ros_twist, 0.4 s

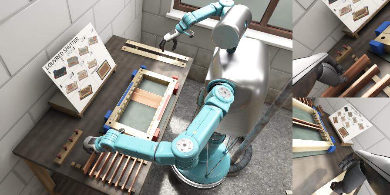R 442 -240 122, 0 0 -100, 86 50 0, 49, tips 15 14 124, 21 79 126, 4 79 125. L 534 548 60, 0 0 -100, -100 1 0, 2, tips 15 -40 124, 21 -56 125, 4 -57 125. Base. Camera 192 948 1040, 19 -62 -76, -93 -36 7

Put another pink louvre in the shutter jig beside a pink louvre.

right_twist: {linear: {x: 0.000, y: 0.000, z: 0.000}, angular: {x: 0.00, y: 0.00, z: 0.00}}
right_gripper: {position: 0.050}
right_thumb: {thumb_x: 0.000, thumb_y: 0.000, thumb_z: 0.000}
right_index: {index_x: 0.000, index_y: 0.000, index_z: 0.000}
right_middle: {middle_x: 0.000, middle_y: 0.000, middle_z: 0.000}
left_twist: {linear: {x: -0.033, y: -0.199, z: 0.123}, angular: {x: 0.05, y: 0.29, z: -0.56}}
left_gripper: {position: 0.000}
left_thumb: {thumb_x: 0.000, thumb_y: 0.000, thumb_z: 0.000}
left_index: {index_x: 0.000, index_y: 0.000, index_z: 0.000}
left_middle: {middle_x: 0.000, middle_y: 0.000, middle_z: 0.000}
cmd_vel: {linear: {x: 0.000, y: 0.000}, angular: {z: 0.000}}
